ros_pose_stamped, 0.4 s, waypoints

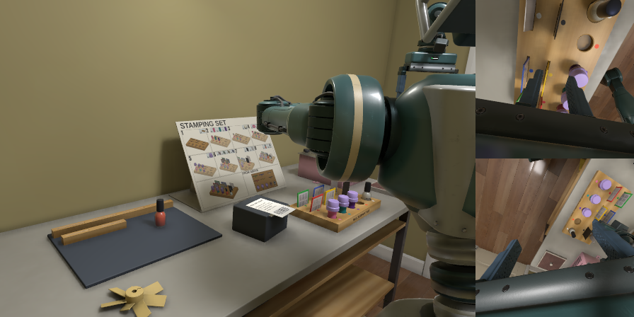R 411 -69 379, 0 0 -100, 0 100 0, 110. L 530 90 120, 1 -1 -100, -63 -77 0, 36. Base. Camera -521 349 414, 97 8 -24, 9 -99 5
right_pose: {position: {x: 0.4110, y: -0.0686, z: 0.3786}, orientation: {x: 0.000, y: 1.000, z: 0.001, w: 0.000}}
right_gripper: {position: 0.1100}
left_pose: {position: {x: 0.5299, y: 0.0896, z: 0.1196}, orientation: {x: 0.942, y: -0.336, z: 0.006, w: 0.002}}
left_gripper: {position: 0.0360}
base: {forward: 0.0000, left: 0.0000, turn_left: 0.000}

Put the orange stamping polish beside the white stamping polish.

right_pose: {position: {x: 0.4107, y: -0.0684, z: 0.3786}, orientation: {x: 0.000, y: 1.000, z: 0.000, w: 0.000}}
left_pose: {position: {x: 0.4676, y: 0.2267, z: 0.1209}, orientation: {x: 0.942, y: -0.337, z: 0.002, w: 0.000}}
